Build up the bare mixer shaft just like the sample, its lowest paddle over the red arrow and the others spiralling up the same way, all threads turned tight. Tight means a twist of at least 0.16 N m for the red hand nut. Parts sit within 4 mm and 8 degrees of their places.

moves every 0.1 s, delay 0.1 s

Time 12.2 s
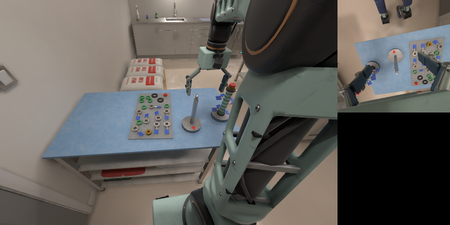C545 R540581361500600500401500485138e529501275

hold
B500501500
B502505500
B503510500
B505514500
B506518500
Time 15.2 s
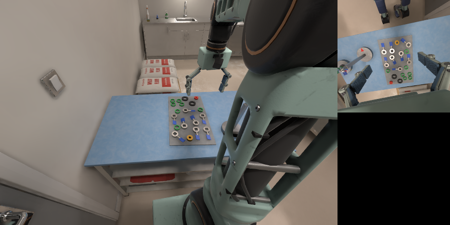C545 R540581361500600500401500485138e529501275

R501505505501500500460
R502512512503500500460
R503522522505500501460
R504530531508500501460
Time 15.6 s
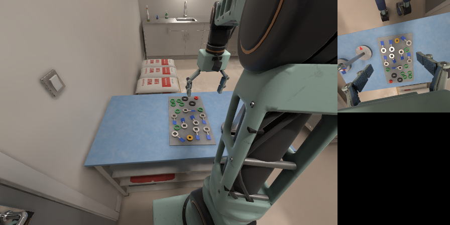C545 R541585365499600502401500485126e529502277

R505535536509500501460
R505537537510500501462
R505537538511500501500
R505537538511500501500
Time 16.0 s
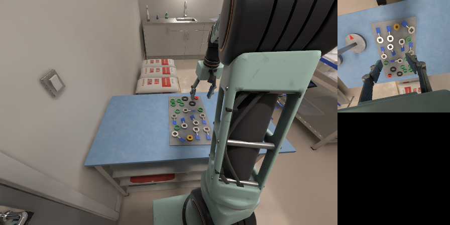C545 R542598379498599513401500485077e527504287

R505538538511500502500
R505538538510500502500
R505537538510500501500
R505537538511500501500
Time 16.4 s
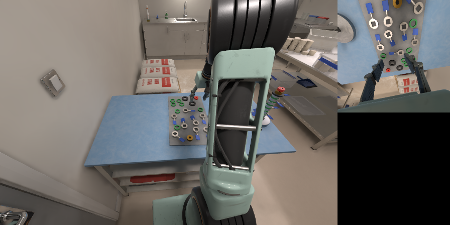C545 R545617397495596529401499485068e527510300

R505537538511500501500
R506537537511500501500
R505537537510500501500
R505537538510500501500
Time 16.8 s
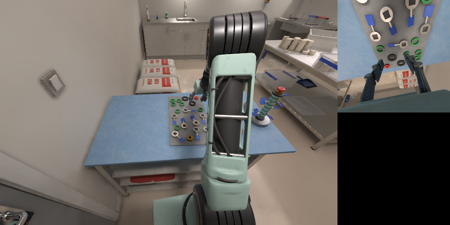C545 R547634414493590542401500484068e531518314

R504536537510500501500
R504534533510500502500
R503524525508500501500
R503514516505500501500
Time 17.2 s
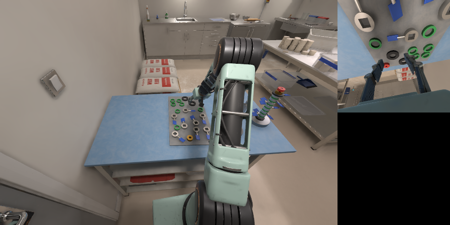C545 R549649429492584554401500485068e542530326

R500506508503500501500
hold
hold
hold
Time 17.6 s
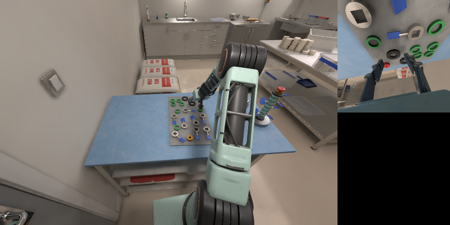C545 R549652432491582556401500485068e547535329

R499502504
R498506509
R498512513
R498515515
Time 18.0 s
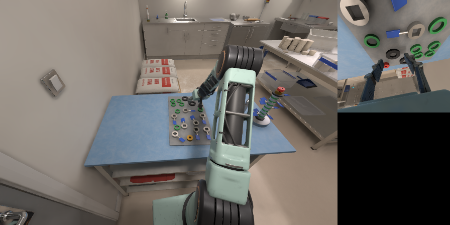C545 R549653435491582557401500485068e547536330

R498514512
R499511509
R500508506
R499507505
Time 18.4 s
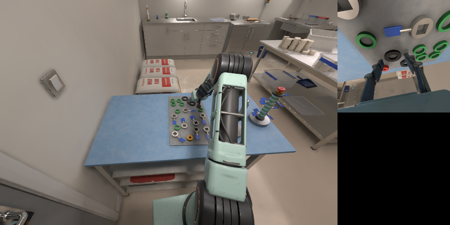C545 R548659440491582557401500485068e546543335

hold
hold
hold
R500500500501500500480
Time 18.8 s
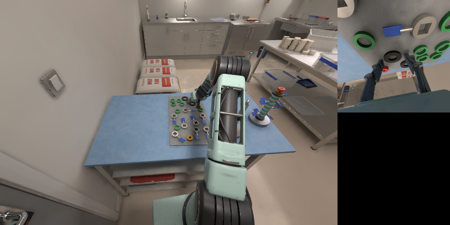C545 R548660440491582557401500485068e546545336

hold
hold
hold
hold
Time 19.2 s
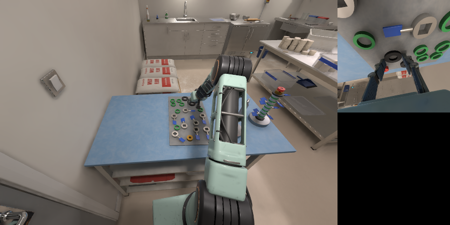C545 R548660440491581557401500485054e547544336

hold
R500499500500500499492
R500493500
R501483499
R505469495499500500504e489480489
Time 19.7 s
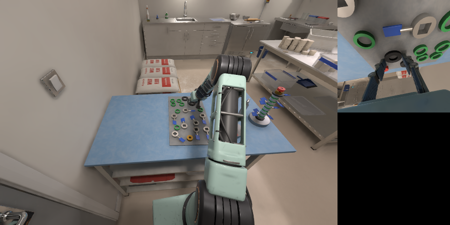C545 R548659440492581557401501485053e546544335

R509460489e491473483
R517459480e500469476
R524462472500499500500e509469471
R527464469e512471469
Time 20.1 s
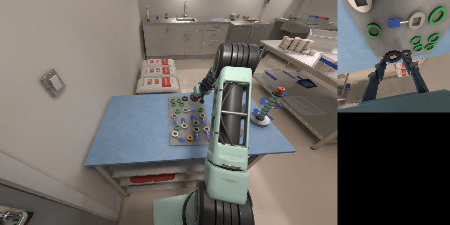C545 R552644435492582557401501485053e544532328

R528464469499499501500e509473469
R527464469499499501500e507475469
R527465469499499500500e505477469
R527465469500499500500e502480469
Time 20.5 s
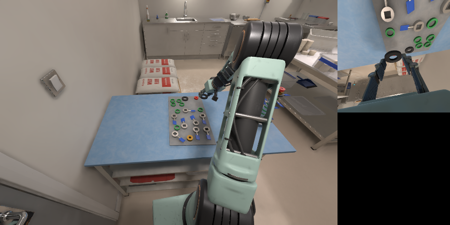C545 R562629424491582557401500483053e548520314

R528465468500498500500
R528464468
R528464469499499500500
R528464469499499500500
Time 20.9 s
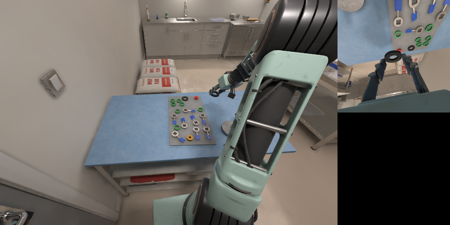C545 R576612408489581557402500481053e549511300

R528464468
R529467466499499500500
R529471465
R528480463500499500500
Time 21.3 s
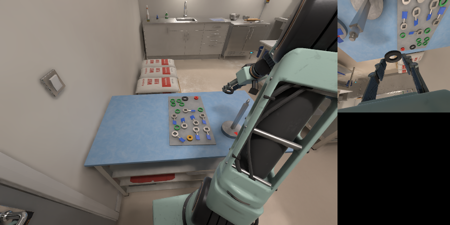C545 R588596394489582557402501480053e548506288

R527489462500499500500
R520496470
R513499482499499500500
R505500492
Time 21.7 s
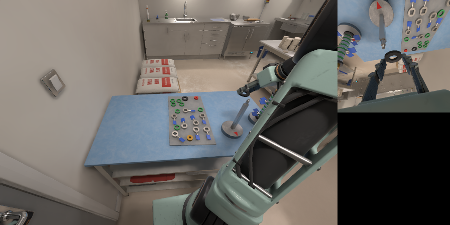C545 R599590379488581557402501479053e548504281

hold
R500500500
hold
R501501500
R505502497500500501500
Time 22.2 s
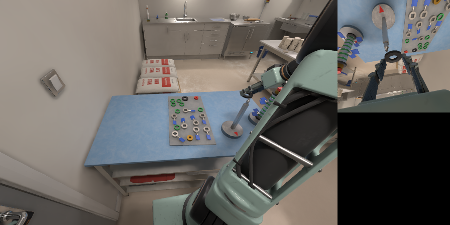C545 R600590377488582556402501478053e548504280

R510504494500500502500
R511508494501500502500
R510511495
R505514497500500501500
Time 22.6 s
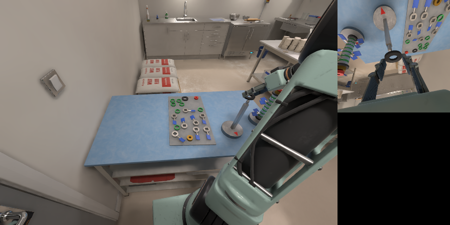C545 R604592375486581556402499478053e551505282

R502514499
R500515500
R500515500
R500514500
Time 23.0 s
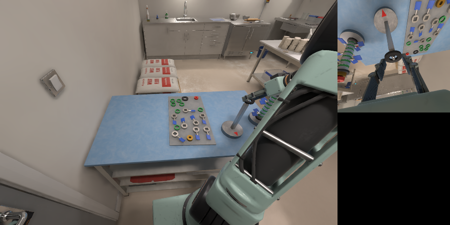C545 R605598374485581556402498478053e553506283

R500515500
R499520500
R499525500
R500533500
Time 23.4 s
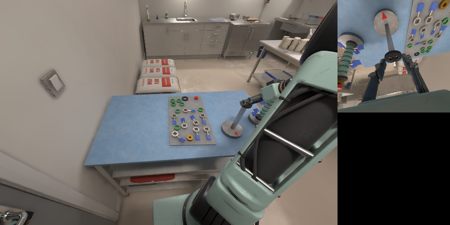C545 R605606374485581557402498478053e556507286

R500542499
R500545500
R500546500
R500545499
